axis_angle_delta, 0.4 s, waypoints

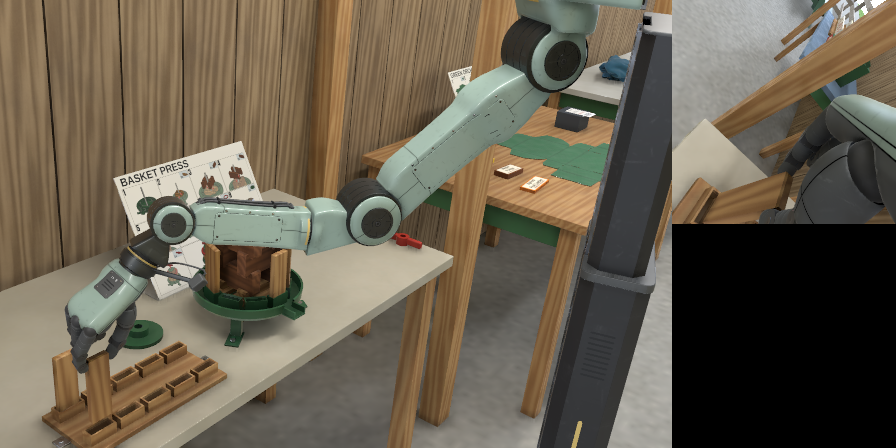R 660 496 177, 25 -7 -97, 30 95 1, 20, tips 19 30 148, 20 84 150, 8 54 76, -13 52 68. Base. Camera -31 1373 930, 29 -86 -41, -93 -35 8

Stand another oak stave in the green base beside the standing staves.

position: -0.2 -6.7 2.7; rotation: -0.02 0.00 -1.00 14.7; gripper: 0.5; thumb: 0.1 1.2 -0.2; index: 0.2 -1.2 -0.2; middle: 0.0 0.0 0.0; ring: 0.0 0.0 0.0
base: 0.0 0.0 0.0
